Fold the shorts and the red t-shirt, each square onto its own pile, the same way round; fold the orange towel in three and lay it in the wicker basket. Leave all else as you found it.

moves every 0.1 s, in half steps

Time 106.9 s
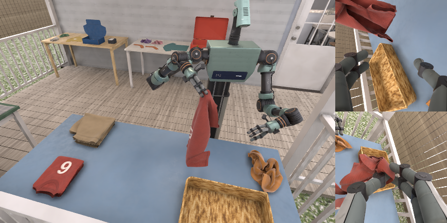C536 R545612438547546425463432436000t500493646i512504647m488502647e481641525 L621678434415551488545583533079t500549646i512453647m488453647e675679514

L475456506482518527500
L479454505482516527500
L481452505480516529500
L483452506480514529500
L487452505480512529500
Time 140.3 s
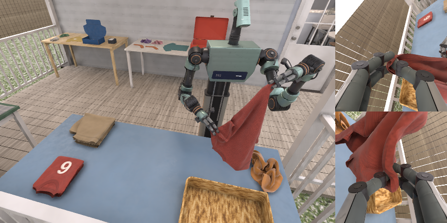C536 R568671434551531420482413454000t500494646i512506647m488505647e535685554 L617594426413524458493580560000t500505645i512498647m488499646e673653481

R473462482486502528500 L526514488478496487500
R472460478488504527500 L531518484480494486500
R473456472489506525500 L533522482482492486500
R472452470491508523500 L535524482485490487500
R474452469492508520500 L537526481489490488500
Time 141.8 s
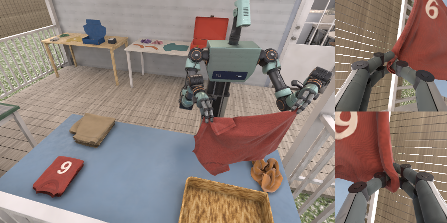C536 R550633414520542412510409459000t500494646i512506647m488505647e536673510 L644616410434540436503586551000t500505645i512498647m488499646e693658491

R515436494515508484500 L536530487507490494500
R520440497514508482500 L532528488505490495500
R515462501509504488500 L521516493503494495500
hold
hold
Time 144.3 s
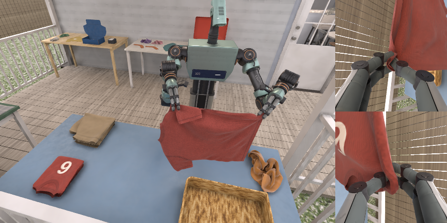C536 R507622421515548414494413450000t500494646i512506647m488505647e500665507 L603622410435545438506584554000t500505645i512498647m488499646e655659493

B495431483
B495430483
B494431483
B495432484
B495438485
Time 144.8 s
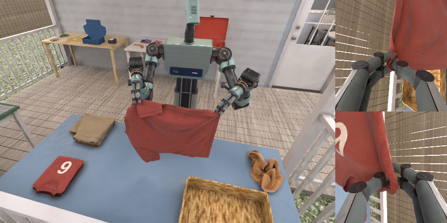C536 R462622433510548413491413451000t500494646i512506647m488505647e460665519 L557622416432545442510584554000t500505645i512498647m488499646e614659495

B496443486
B496449487
B497455489
B497465492
B498474493
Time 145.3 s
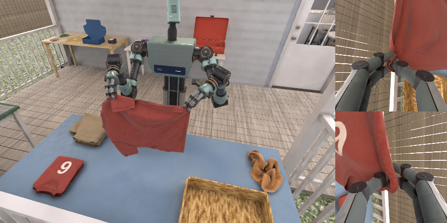C536 R430622443506548413489413451000t500494646i512506647m488505647e433664529 L524622422430545445512584553000t500505645i512498647m488499646e585659498

B499484496
B500493498
hold
hold
hold
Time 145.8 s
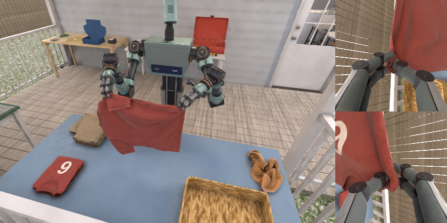C536 R426622445505548413489413451000t500494646i512506647m488505647e428664531 L520622423429545446512584553000t500505645i512498647m488499646e581659499

hold
hold
hold
hold
hold
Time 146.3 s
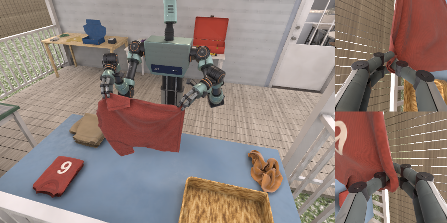C536 R425622445505548413489413451000t500494646i512506647m488505647e428665531 L519622423429545446512584553000t500505645i512498647m488499646e581659499

hold
hold
hold
hold
hold
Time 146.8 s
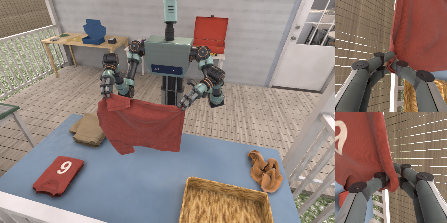C536 R426622445505548413489413451000t500494646i512506647m488505647e428665531 L520622423429545446512584553000t500505645i512498647m488499646e581659499

hold
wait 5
R493500477502500500500 L493500479
R487500452504502501500 L487500454
R481502439504504501500 L483502438
R481502439504504501500 L483504436
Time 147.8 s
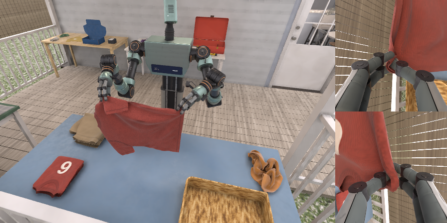C536 R423622437504551414488415449000t500494646i512506647m488505647e429661527 L518622415429545446512584553000t500505645i512498647m488499646e574657496

R482502441504502501500 L484502440
R485502446504502501500 L485500446
R486510448504504501500 L488510447500498500500
R488518449 L488520449502498500500
R488524449502504501500 L488526449
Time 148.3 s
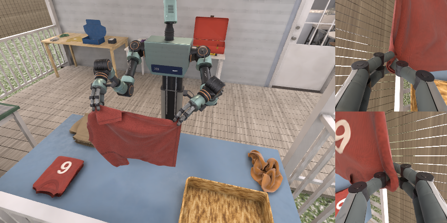C536 R419625421502554416488417446000t500494646i512506647m488505647e430654520 L514626399429546446512583554000t500505645i512498647m488499646e566651490

R488528451504504501500 L489528453502500500500
R490534467504502501500 L493534471504500499500
R497540488506502501500 L498542492506500499500
R503546512506502501500 L501548514508500498500
R506550527508500498500 L507550529508500498500
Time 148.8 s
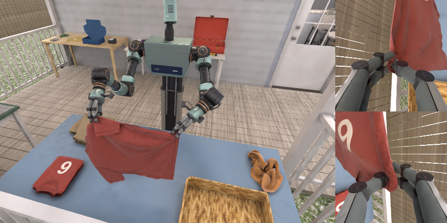C536 R418636414499559419487420442000t500494646i512506647m488505647e432654520 L512637392429549449513580558000t500504645i512498647m488499646e564650490

R507548537 L509546539506498499500
R508544543504500499500 L511542545503498497500
R509542547504500499500 L509542547503500497500
R509542547503500497500 L511542547503500497500
R509542547503500497500 L512542549504500499500
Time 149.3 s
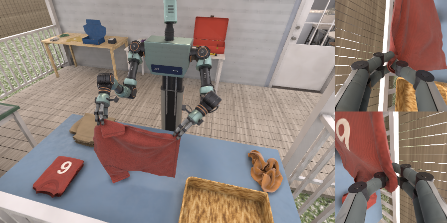C536 R420648424501562422486422439000t500494646i512506647m488505647e433664529 L515649403431552450514578562000t500504645i512498647m488499646e568661499

R511542547504498499500 L510540549504500499500
R512540549504498499500 L509540547504500499500
R510542549504500499500 L511542547503500497500
R509542547503500497500 L511542547503500497500
R511542547503498497500 L509542547504500499500
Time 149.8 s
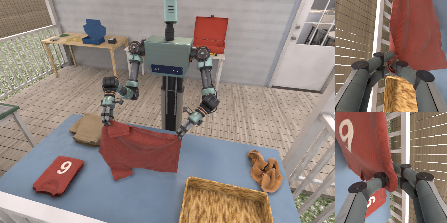C536 R423660436502564424485425436000t500494646i512506647m488505647e435673541 L517660415432555451515575564000t500504645i512497647m488499646e574670510

R511542547504498499500 L510542549504498499500
R509542547504500499500 L512540549504498499500
R509540547504500499500 L511540547503500497500
R509542547504500499500 L509542547503500497500
R509542547503498497500 L511542547504500499500
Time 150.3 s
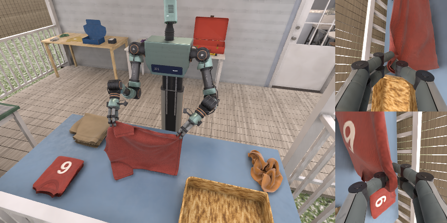C536 R425671448503567426485427433000t500494646i512506647m488505647e437680554 L520672427433557453515573567000t500504645i512497647m488499646e580676522

R509542547503498497500 L511542547504500499500
R511540547504500499500 L509540547503500497500
R511542547504500499500 L509542547503500497500
R511542547506500499500 L511542545506498499500
R509544547506500499500 L511542547506498499500
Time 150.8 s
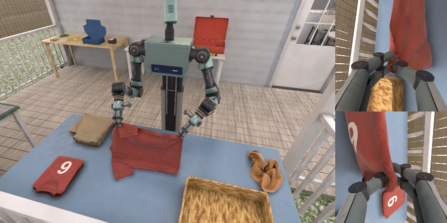C536 R428683460505570428485430431000t500494646i512506647m488505647e439684568 L523684439434560454515570570000t500504644i512497647m488499646e586679535

R509542545506500499500 L511540547505500497500
R509542547508500498500 L511542547507500496500
R511542547508500498500 L509542545507498496500
R511544547506500499500 L509542545505498497500
R509542545506500499500 L509542547505498497500
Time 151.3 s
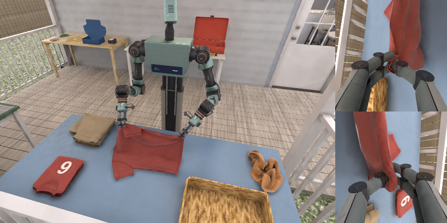C536 R431695472506574432484434427000t500494646i512506647m488505647e442686582 L525695451436564457516566573000t500504644i512497647m488499646e590680547

R509542547506500499500 L512542549505500497500
R509542547506500499500 L511542547507500496500
R511542547506500499500 L511542545507498496500
R511542545508500498500 L509542545505498497500
R509542545508500498500 L509542545505498497500
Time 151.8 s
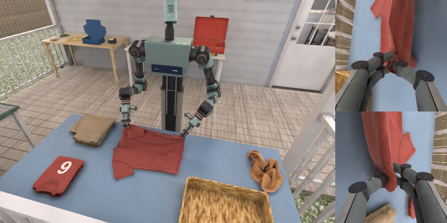C536 R433707484507577437483439423000t500494646i512506647m488505647e445685595 L528707463439568460517561577000t500504644i512497647m488499646e593679559

R509542545508500498500 L509540545507500496500
R509542545508500498500 L511540545509500496500
R511544545512500497500 L511542545512500497500
R511542545516500496500 L511544545516500496500
R511542545516500496500 L509544545516500496500
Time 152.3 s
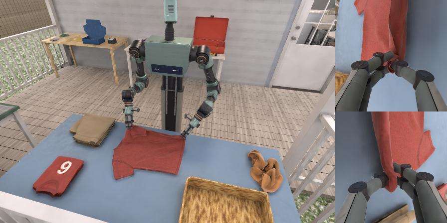C536 R436718496508583445481447417000t500494646i512506647m488505647e447683605 L531719475441573466519553583000t500504644i512497647m488499646e594678568

R508540541516500496500 L508538541516500496500
R504526528 L506524527
hold
R500500502 L500500502
hold
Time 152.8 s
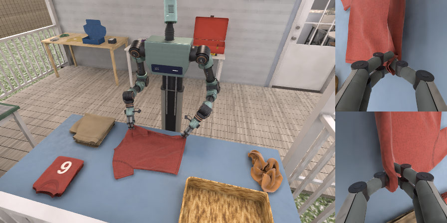C536 R437724501510586450481453414000t500494646i512506647m488505647e448682608 L532724480442576471520547586000t500504644i512497647m488499646e594677571

hold
hold
L500498500
hold
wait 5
R501508506512500497500 L501508504511498495500
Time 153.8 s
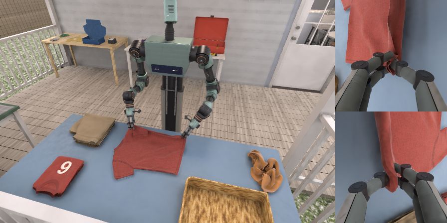C536 R437724502510587451481454414000t500494646i512506647m488505647e448682608 L532724480442577472520546586000t500504644i512497647m488499646e594678571

R502518508522502497500 L502520508520498491500
R502524508526502498500 L500524510524498490500
R502524508528500497500 L502524508526498490500
R501520504528500497500 L500520502526500490500
R499516496528502497500 L499516496526500490500
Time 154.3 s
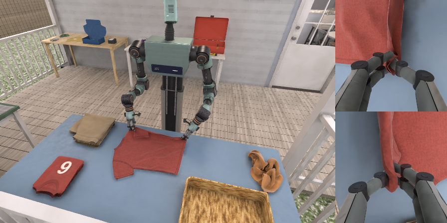C536 R438731503512596473479476405000t500495646i512506647m488505647e449685597 L532731482450586490522524595000t500504644i512497647m488499646e586681565

R497512488528502496500 L497512488526500490500t500470479
R495510481528500496500 L495508481528500489500
R493508479528500496500 L493506477527498492500
R495508479528500496500 L493506477526498490500
R495508479528500496500 L494510477526500490500
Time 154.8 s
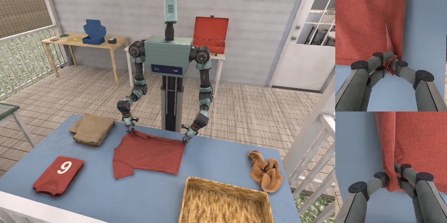C536 R437734499516599498478502402000t500495646i512506647m488505647e446686579 L531734477457590511522498598000t500504644i512496647m488499646e576684549

R494510477528500496500 L494512475526502490500
R492514473526500496500 L494514473524500490500
R493514471526500496500 L493514471524500490500
R494514473528500496500 L493514471526500490500
R494512475526500496500 L494512473524500490500
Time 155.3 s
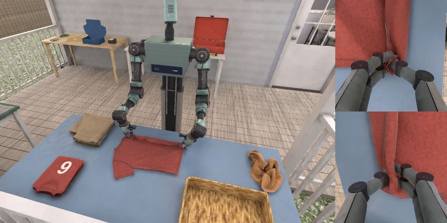C536 R435738492519595523478527406000t500495646i512506647m488505647e442682558 L529738469465588533521473594000t500503644i512496647m488499646e566682531

R496508484516500496500 L494506483515500494500
hold
hold
hold
hold
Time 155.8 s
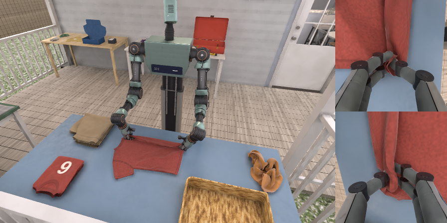C536 R435738491520594527479531407000t500495646i512506647m488505647e440680553 L529738468466587536521469593000t500503644i512496647m488499646e563680525

hold
R500500498
R500500498 L502500500
hold
hold
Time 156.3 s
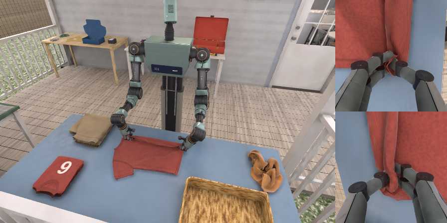C536 R435739490520594527479531407000t500495646i512506647m488505647e440680552 L529739468466587536521469593000t500503644i512496647m488499646e563680525

hold
hold
hold
hold
hold
hold
hold
R500498502
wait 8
R499498494 L499498494
R497498488 L497498488
R498498490 L496498491
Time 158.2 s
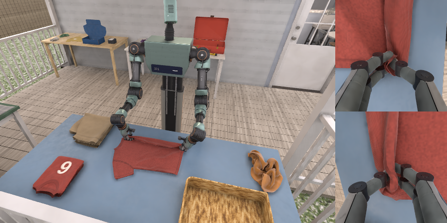C536 R435738489520594527479531407000t500495646i512506647m488505647e440679551 L529739466466587536521469593000t500503644i512496647m488499646e563679523

hold
L500498502
hold
hold
hold
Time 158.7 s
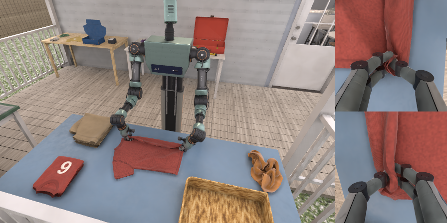C536 R434739488520594527479531407000t500495646i512506647m488505647e440679551 L529739466466587536521469593000t500503644i512496647m488499646e562679523

L500498502
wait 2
Rt500533477i500474485m500473484 Lt500471480
Rt500521486i500484491m500483490 Lt500482488i500516490m500513491
Rt500498496i500504497m500505497 Lt500505498i500495497m500492498
Rt500480500i500519500m500520500 Lt500522501i500480499m500476500
Rt500476500i500521500m500523500 Lt500526502i500477500m500475501
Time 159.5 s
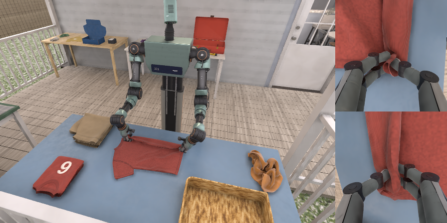C536 R434739488520594527479531407002t500491643i512510645m488509645e440679550 L529739466466587536521469593000t500507642i512491645m488493645e562679523

Rt500478502i500520501m500521501 Lt500527503i500479501m500474501
Rt500491500i500509500m500509500 Lt500511501i500490500m500489500
Rt500498500i500502500m500502500 Lt500502500i500498500m500497500
Rt500501500 Lt500497500
hold
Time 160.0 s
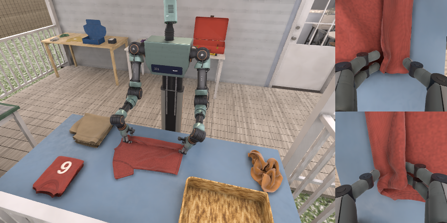C536 R434739488520594527479531407038t500472645i512527646m488527646e440679550 L529739466466587536521469593038t500528645i512473646m488473646e562679523

hold
hold
R498488490493498504500 L500490490491502496500
R495480479483498508500 L500480475482504494500
R494472477481500508500 L500472473477504491500
R495470481483500508500 L498468476479502491500
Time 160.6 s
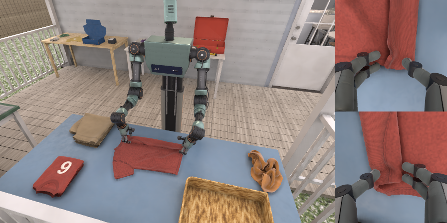C536 R433735484516597519478522405038t500472645i512527646m488527646e441680552 L529736461471591528521478595037t500528645i512474646m488473646e561679524

R496466484485500508500 L500466482481502490500
R497464486487500507500 L500462482484502492500
R497462486489498505500 L500462484486502491500
R499462488489498507500 L500462482485502489500
R497462488489500507500 L498460482483502490500
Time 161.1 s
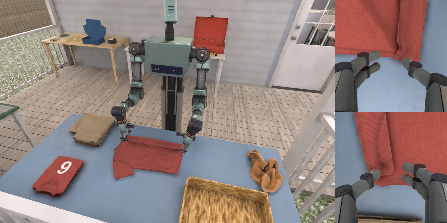C536 R432726480510599507478509403038t500472645i512527646m488527646e444680553 L529727456479597514522491597037t500528645i512474646m488473646e558680525

R498466490489500507500 L499464486486500491500
R499476494493500504500 L500476492490500494500
hold
R500498500
hold
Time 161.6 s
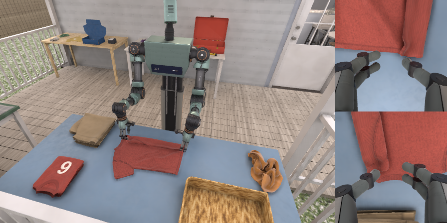C536 R432722478508600502478504403038t500472645i512527646m488527646e445680553 L529722453484598507522497598037t500528645i512474646m488473646e556680526

R500500498 L498498500t500504500i500496500m500496500
R499506478499500502500 L486496491498500500500
R498512455 L473494480494500499500
R499514445499500502500 L466492471492500500500
R499516443499500502500 L464492469492502500500
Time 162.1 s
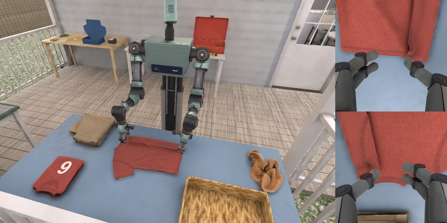C536 R432724470506600502478503403038t500472645i512527646m488527646e444677546 L524721449484599504522500598045t500531645i512470646m488469646e552678523

R501516442497500503500 L464492471491502498500
R501514444497500503500 L465492475491500498500
R499514445497500503500 L465490473492500500500
R498512447497500503500 L467492475494500499500
R498508467 L478494485
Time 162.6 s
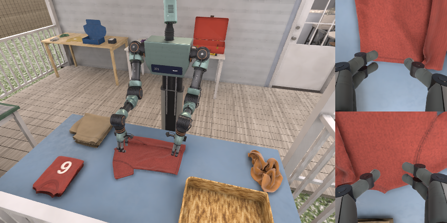C536 R432729454504600500478501402038t500472645i512527646m488527646e443669533 L515719441485599497523506597045t500531645i512470646m488469646e544675519

L493496496498500500500
hold
hold
hold
hold
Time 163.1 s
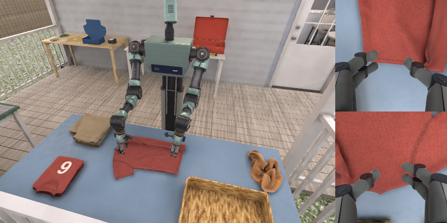C536 R432729453503600499478500402038t500472645i512527646m488527646e443668532 L514719441485599497523507597045t500531645i512470646m488469646e543674519

B503501500
B513502500
B527504501
B540506501
B548508501
